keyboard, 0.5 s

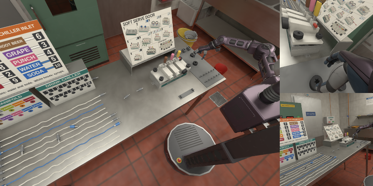R 522 795 841, -10 97 -20, -92 -2 39, 54, tips 13 6 104, 20 73 105, 5 73 106, -8 34 55, -18 33 50. Base. Camera 1703, 3 86 52, 100 -4 0

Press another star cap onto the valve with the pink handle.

> d1 f22 w2 k1 e1
